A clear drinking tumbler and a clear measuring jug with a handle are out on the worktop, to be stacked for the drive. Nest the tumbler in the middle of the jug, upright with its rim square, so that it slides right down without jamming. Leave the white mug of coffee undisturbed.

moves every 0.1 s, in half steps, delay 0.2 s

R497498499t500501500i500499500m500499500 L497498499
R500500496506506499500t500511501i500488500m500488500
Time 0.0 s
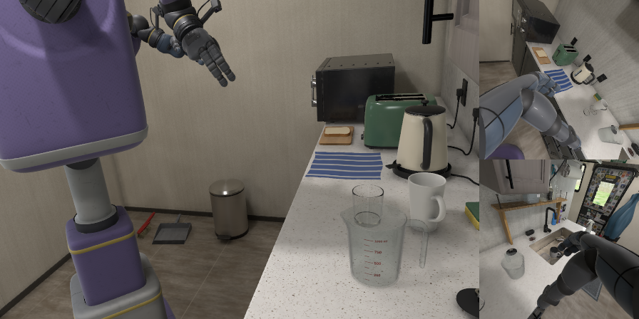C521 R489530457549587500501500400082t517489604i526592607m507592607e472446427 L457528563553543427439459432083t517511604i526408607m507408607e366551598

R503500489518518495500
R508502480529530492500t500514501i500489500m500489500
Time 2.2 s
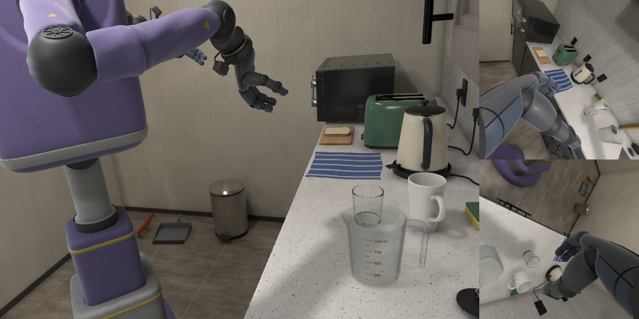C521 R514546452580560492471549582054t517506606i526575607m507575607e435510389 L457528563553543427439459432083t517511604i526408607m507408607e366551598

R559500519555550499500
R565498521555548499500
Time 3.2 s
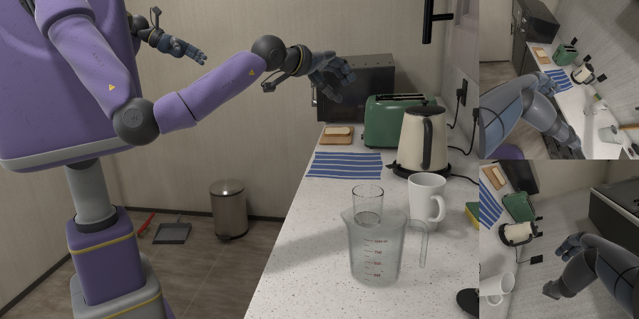C521 R554547467566575493557457570054t517505606i526575607m507575607e445544430 L457528563553543427439459432083t517511604i526408607m507408607e367551598

R575490542551542512500
R560490539544536511500e545462585
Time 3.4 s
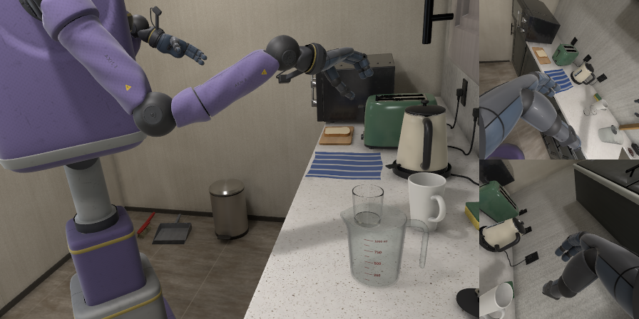C521 R563547472562578498569447550054t517505606i526575607m507575607e450545444 L457528563553543427439459432083t517511604i526408607m507408607e367551598

R545490531536528509500e537462551
R528492515522518504500e524474530
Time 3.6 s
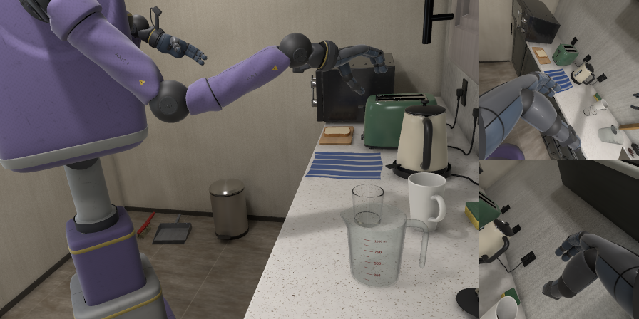C521 R571546478558581504577443529054t517505606i526575607m507575607e456541458 L457528563553543427439459432083t517511604i526408607m507408607e366551598

R510494506
R499498498502502499500
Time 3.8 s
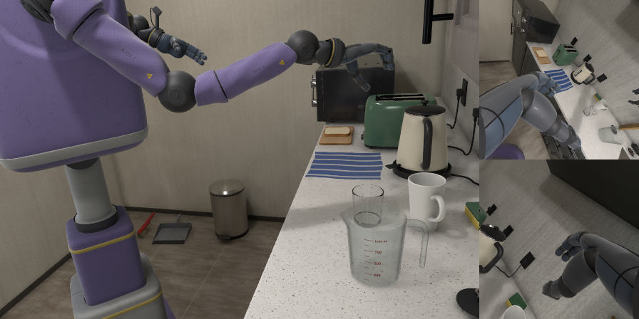C521 R576545481557582508581443515054t517505606i526575607m507575607e460538463 L457528563553543427439459432083t517511604i526408607m507408607e366551598

hold
hold
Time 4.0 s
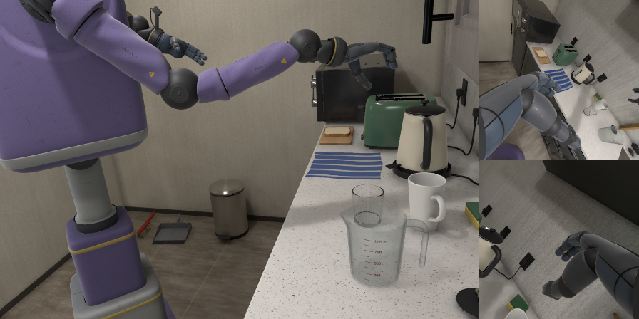C521 R577545482557582508581443512054t517505606i526575607m507575607e461536465 L457528563553543427439459432083t517511604i526408607m507408607e366551598

R498500496 L498500496
R498506496e504506495 L499508498e502512490
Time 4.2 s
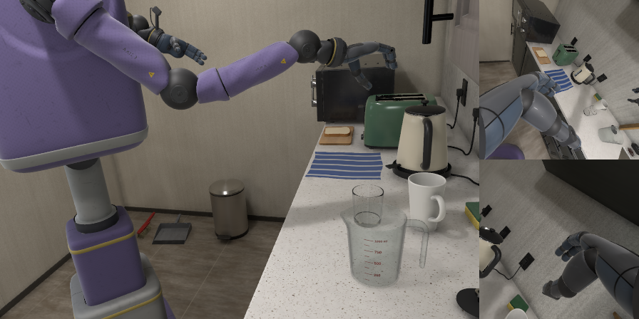C521 R576545481557582508581442512054t517505606i526575607m507575607e461536465 L457528563553543427439459432083t517511604i526408607m507408607e366551598

R496516497e505516493 L499518498e503526483
R496528497e504528494 L497526499e503536480
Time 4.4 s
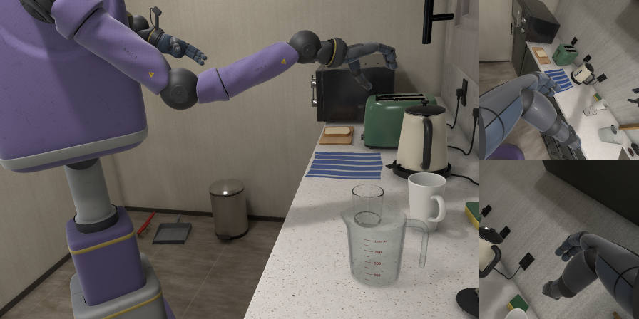C521 R577546481557582508581442512054t517505606i526575607m507575607e461536465 L457528563553543427439459432083t517511604i526408607m507408607e366551598

R497534499e504534495 L497534499e503542483
R497542499e504538495 L496542497e500548482
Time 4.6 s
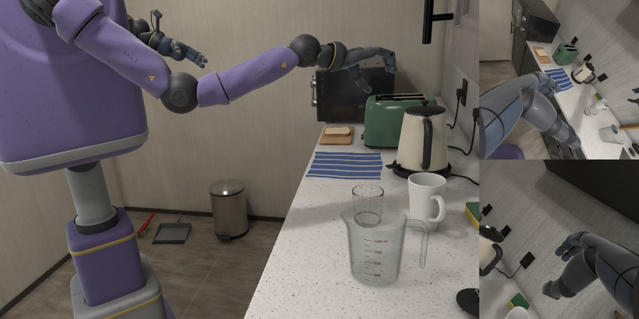C521 R576548481557582508581442512054t517505606i526575607m507575607e461538464 L457531563553543427439459432083t517511604i526408607m507408607e366554596

R497548499e503540496 L497550499e495548482
R497544499e504538498 L499544498e498546487
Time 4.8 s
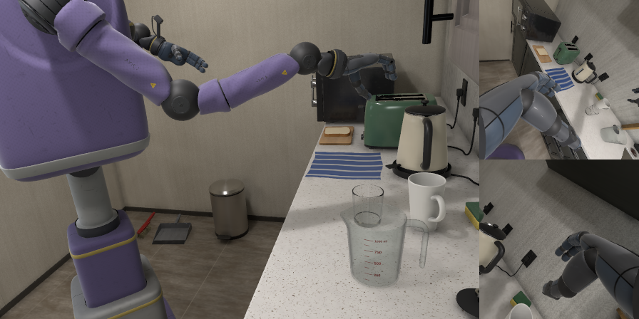C521 R576553481557582508581443512054t517505606i526575607m507575607e461542464 L457535563553543427439459432083t517511604i526408607m507408607e366559594

R497538499e504538498 L499538498e502542490
R499536498e505536497 L497538499e503542492
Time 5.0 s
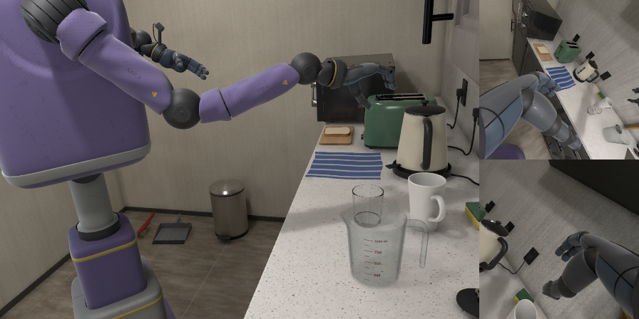C521 R576559481557582508581443512054t517505606i526575607m507575607e461547463 L457541563553543427439459432083t517511604i526408607m507408607e365564592

R498538496e504538498 L497540499e503544492
R497540499e504540498 L497540499e503544492
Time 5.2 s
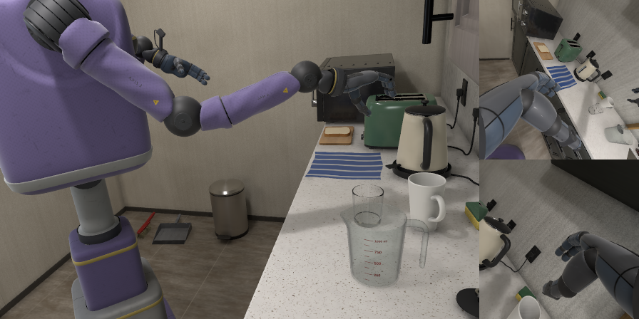C521 R576563481557582508581442512054t517505606i526575607m507575607e461552463 L457545563553542427439459432083t517511604i526408607m507408607e365569591

R497538499e504540500 L497538499e505544493
R497538499e504540500 L497538499e505544493
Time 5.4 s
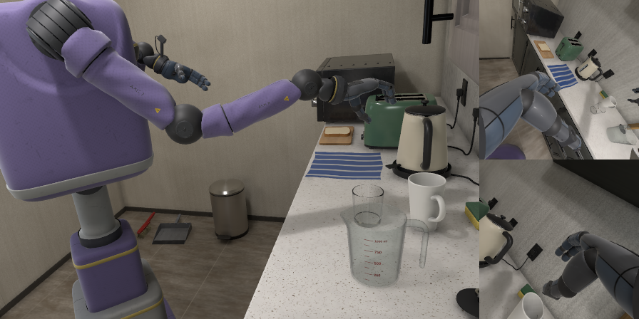C521 R577567481557582508581442512054t517505606i526575607m507575607e461556462 L457550563553543427439459432083t517511604i526408607m507408607e365573590

R497540499e504540500 L499540498e503544492
R497540499e504540498 L498540496e503542492
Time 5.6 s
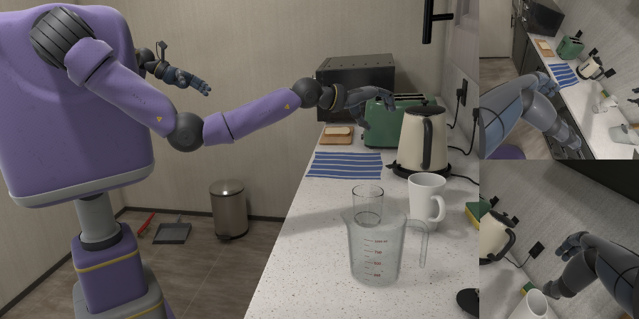C521 R577572481557582508581442512054t517505606i526575607m507575607e461561462 L457554563553543427439459432083t517511604i526408607m507408607e365578589

R497536499e504540500 L496538497e505542493
R497538499e504540500 L497538499e505544493
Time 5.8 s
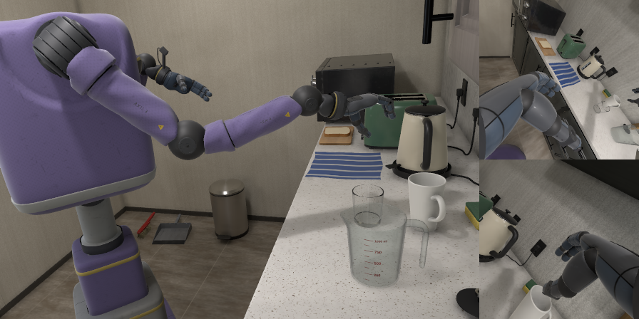C521 R577577481557582508581442512054t517505606i526575607m507575607e461565462 L457559563553543427439459432083t517511604i526408607m507408607e365583588

R497540499e504540500 L497540499e503544492
R496538497e504540500 L499538498e504542494
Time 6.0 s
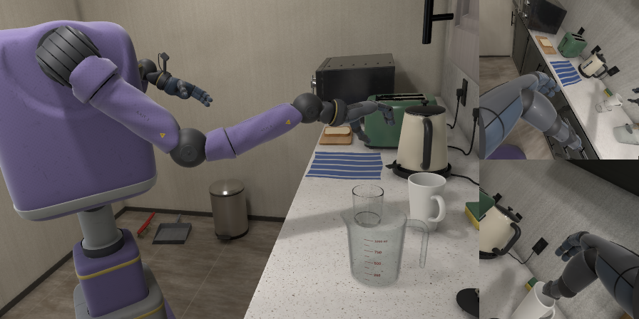C521 R577581481557582508581442512054t517505606i526575607m507575607e461570462 L457563563553543427439459432083t517511604i526408607m507408607e366588588

R496538497e504540500 L499538498e504542494
R497538499e504540500 L497538499e505542493
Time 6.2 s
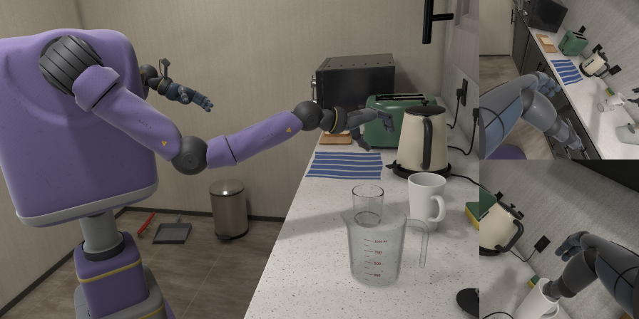C521 R577586481557582508581442512054t517505606i526575607m507575607e461575461 L457568563553543427439459432083t517511604i526408607m507408607e366593587

R497538499e504540500 L497538499e505544493
R497538499e504540498 L497538499e504544491
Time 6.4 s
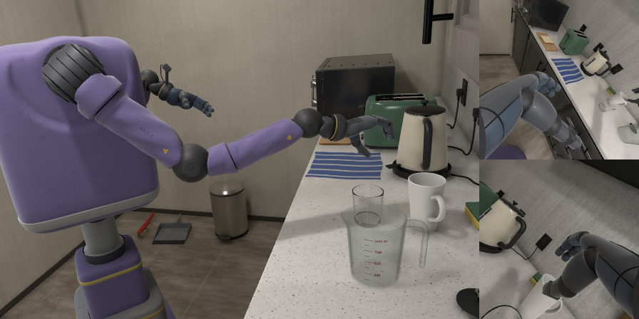C521 R576590481557582508581443512054t517505606i526575607m507575607e461579461 L457572563553543427439459432083t517511604i526408607m507408607e366597586

R497538499e505540497 L497538499e504542491
R499536498e506540499 L497536499e507542492
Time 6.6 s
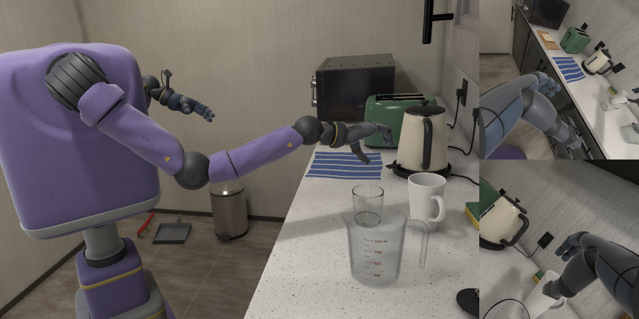C521 R576594481557582508581442512054t517505606i526575607m507575607e462584461 L457577563553543427439459432083t517511604i526408607m507408607e366602585

R497538499e504542500 L497538499e506544490
R497536499e504542500 L499538498e505544488
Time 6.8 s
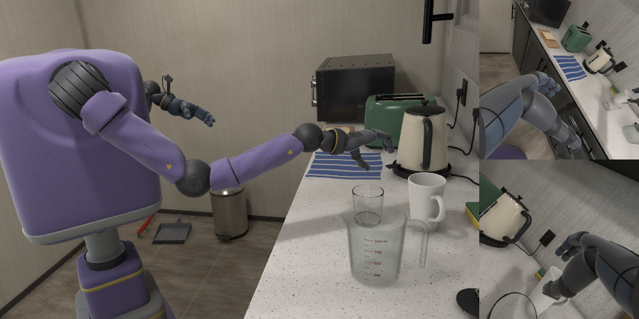C521 R576599481557582508581442512054t517505606i526575607m507575607e462589461 L457581563553543427439459432083t517511604i526408607m507408607e366607584

R497530499e505540497 L499532498e510542488
R497520499e508536498 L497522499e517538489
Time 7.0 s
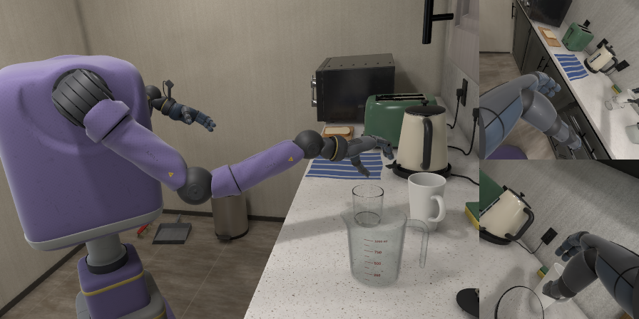C521 R576603481557582508581442512054t517505606i526575607m507575607e462594460 L457586563553543427439459432083t517511604i526408607m507408607e367611583

R497512499e506522499 L497512499e512524489
Re504506500 Le506510490
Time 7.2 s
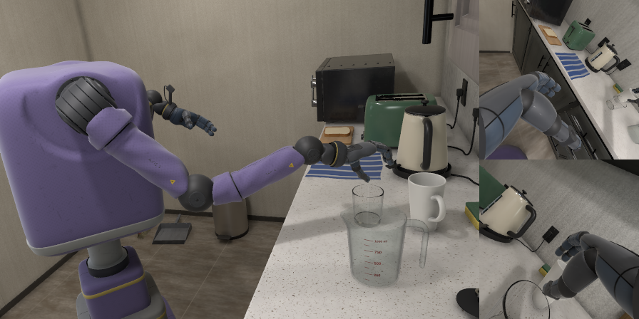C521 R576607481557582508581442512054t517505606i526575607m507575607e462598460 L457589563553543427439459432083t517511604i526408607m507408607e367616581

hold
hold
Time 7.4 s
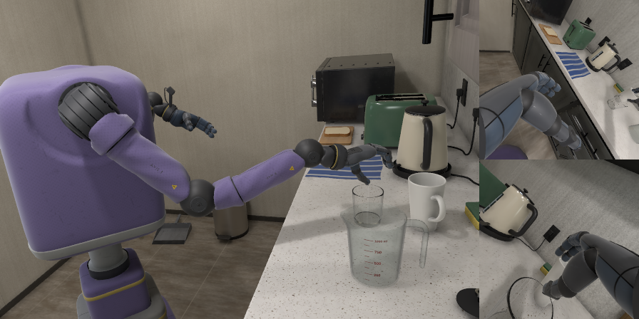C521 R577608481557582508581442512054t517505606i526575607m507575607e462602460 L457590563553543427439459432083t517511604i526408607m507408607e369619580

hold
hold
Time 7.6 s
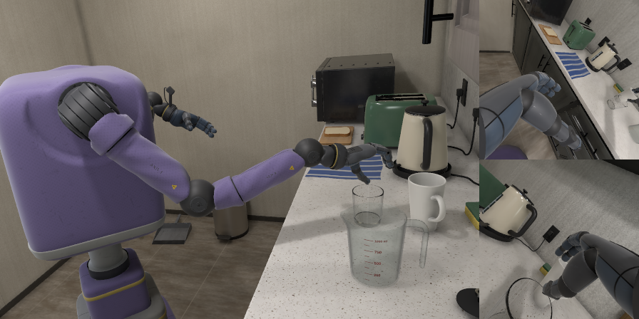C521 R576607481557582508581442512054t517505606i526575607m507575607e462602459 L457590563553542427439459432083t517511604i526408607m507408607e369619579

Rt500508500
Rt500521500
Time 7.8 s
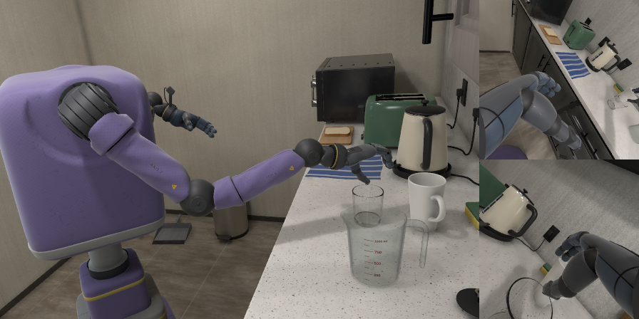C521 R577608481557582508581442512054t517505606i526575607m507575607e462602459 L457590563553543427439459432083t517511604i526408607m507408607e369619579

Rt501528498
Rt501526497
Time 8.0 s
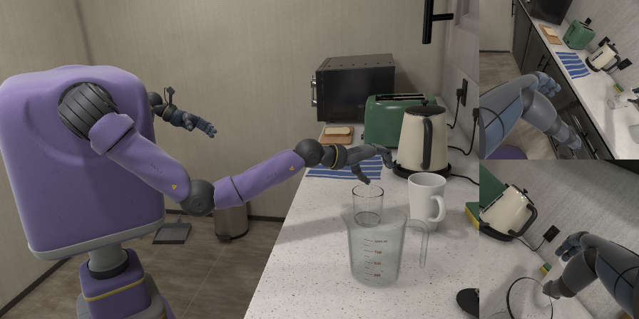C521 R577608481557582508581442512051t517508606i526575607m507575607e462602459 L457590563553543427439459432083t517511604i526408607m507408607e369619579

Rt502523496
hold
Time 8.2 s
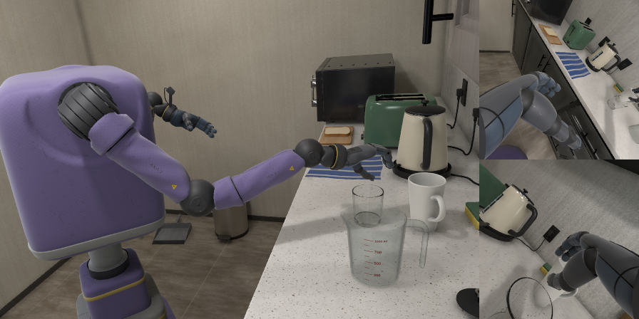C521 R577608481557582508581442512034t517526605i526575607m507575607e462602459 L457590563553543427439459432083t517511604i526408607m507408607e369619579

Rt501508498
hold
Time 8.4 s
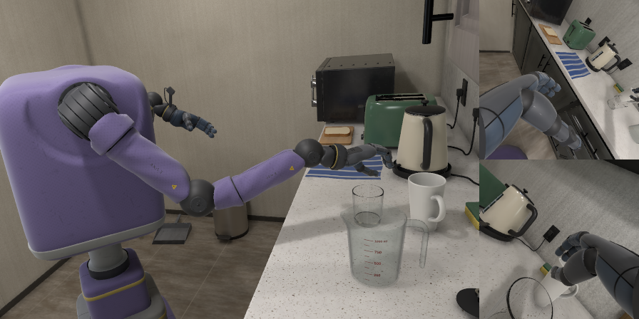C521 R577608481557582508581442512022t518538603i526575607m507575607e462602459 L457590563553543427439459432083t517511604i526408607m507408607e369619579

hold
hold
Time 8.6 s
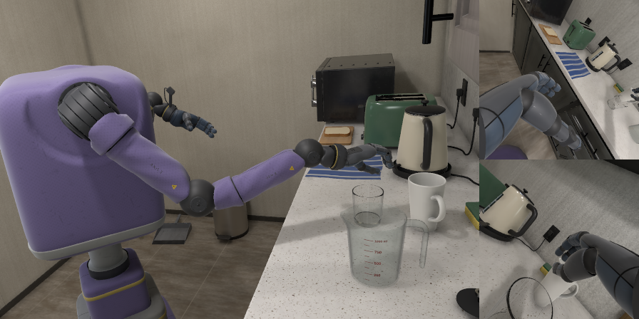C521 R577608481557582508581442512016t519543602i526575607m507575607e462602459 L457590563553543427439459432083t517511604i526408607m507408607e369619579

hold
R496496497
R495494498
hold
R497498499
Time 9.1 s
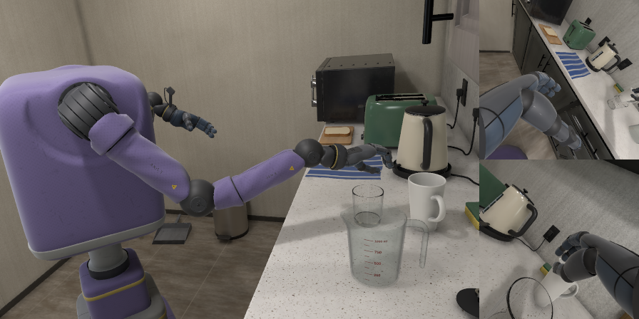C521 R576608481557582508581442512016t519543602i526575607m507575607e462602459 L457590563553543427439459432083t517511604i526408607m507408607e369619579

hold
hold
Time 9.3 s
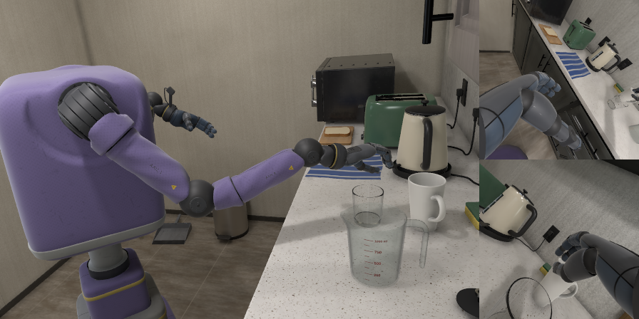C521 R576607481557582508581442512016t519543602i526575607m507575607e462602459 L457590563553543427439459432083t517511604i526408607m507408607e369619579

R501514502499498512500
R504534503498498523500
R504544503496500527500
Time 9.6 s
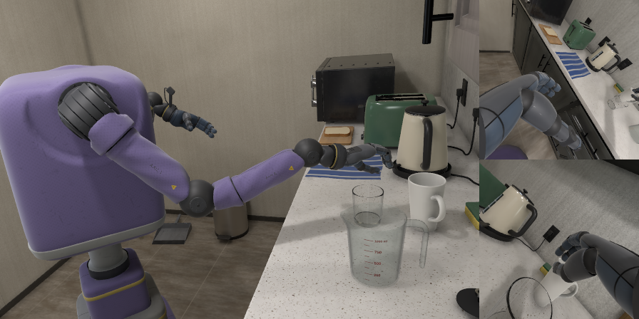C521 R576607481557582508581442512016t519543602i526575607m507575607e462602459 L457590563553543427439459432083t517511604i526408607m507408607e369619579

R501548502496500522500
R500546500497500513500
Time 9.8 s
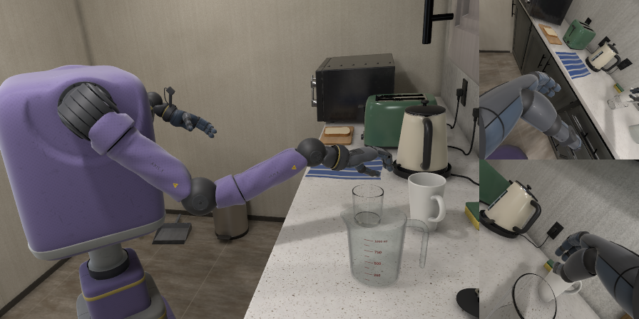C521 R576610481552585508584447513016t519543602i526575607m507575607e464600459 L457590563553543427439459432083t517511604i526408607m507408607e369619579

R499540498500500504500
R497532499
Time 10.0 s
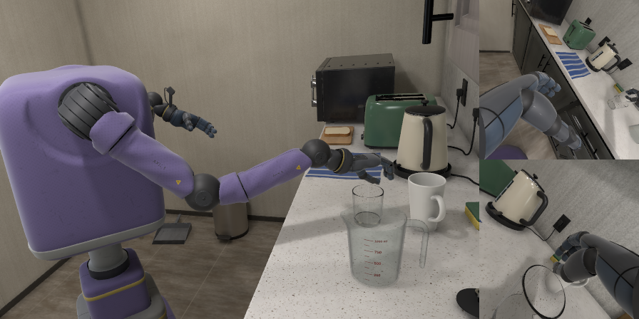C521 R577615482543590507589456514016t519543602i526575607m507575607e466598460 L457590563553543427439459432083t517511604i526408607m507408607e369619579

R498524501
R498512501
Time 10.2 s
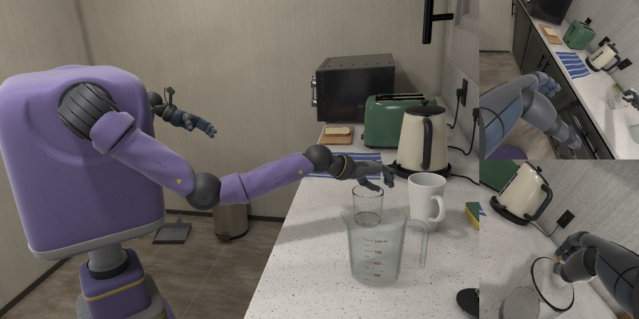C521 R577622482540591506590459514016t519543602i526575607m507575607e466598460 L457590563553543427439459432083t517511604i526408607m507408607e369619579

R497502499
hold
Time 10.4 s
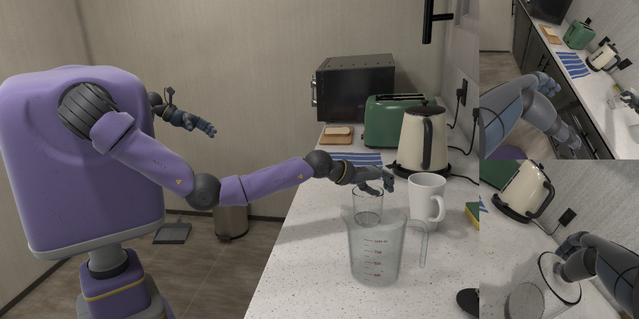C521 R577625482540591507590460514016t519543602i526575607m507575607e466598460 L457590563553543427439459432083t517511604i526408607m507408607e369619579

hold
hold
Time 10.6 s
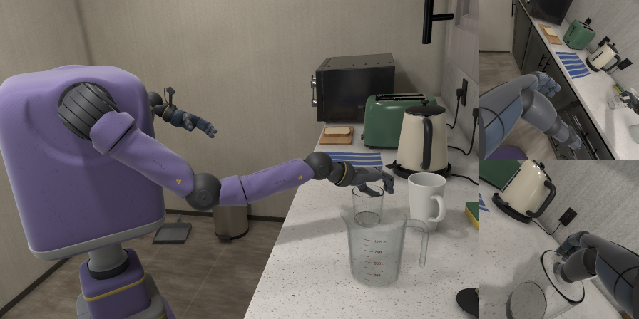C521 R577626482540591507590459514016t519543602i526575607m507575607e466598460 L457590563553543427439459432083t517511604i526408607m507408607e369619579

Rt504517487i500488500m500488500
Ri500488501m500488501
Rt503512491i500481496m500481496
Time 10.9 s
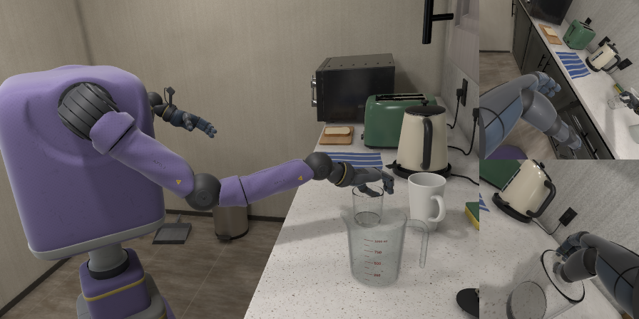C521 R577626482540591507590459514016t519544602i526575607m507575607e466598460 L457590563553543427439459432083t517511604i526408607m507408607e369619579

Rt503509492i500481495m500481495
Rt504511488i500481494m500481494
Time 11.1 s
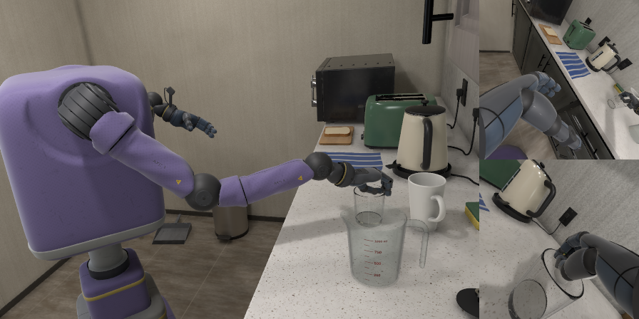C521 R577626482540591507590459514000t522555593i526566607m507566607e466598460 L457590563553543427439459432083t517511604i526408607m507408607e369619579

Rt504513486i500482494m500482494
Ri500482493m500482493
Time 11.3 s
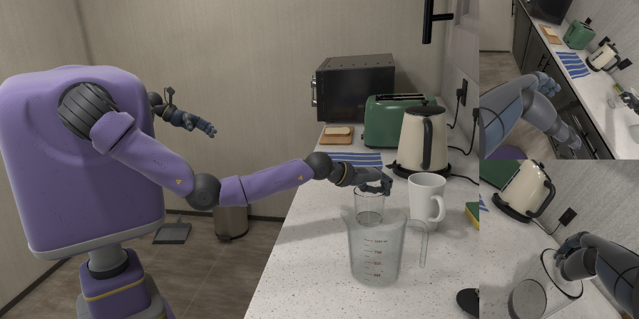C521 R577625482540591507590459514000t522555593i526563606m507563606e466598460 L457590563553543427439459432083t517511604i526408607m507408607e369619579

Ri500482493m500482493
hold
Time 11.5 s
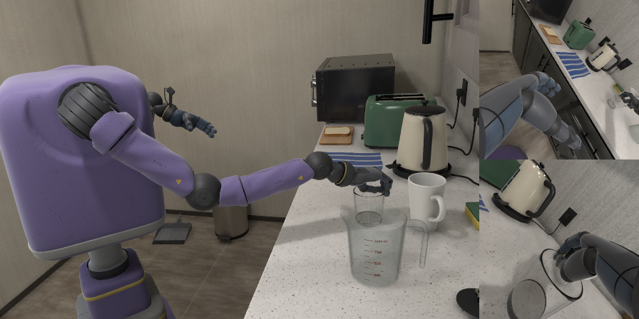C521 R577625482540591507590459514000t522554593i526562606m507562606e466598460 L457590563553543427439459432083t517511604i526408607m507408607e369619579

Ri500482493
hold
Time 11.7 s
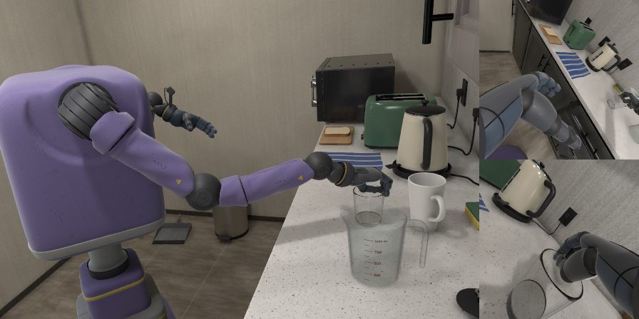C521 R577625482540591507590460514000t522554592i526561606m507561606e466598460 L457590563553543427439459432083t517511604i526408607m507408607e369619579

hold
R497476499
R496452497
R497422495
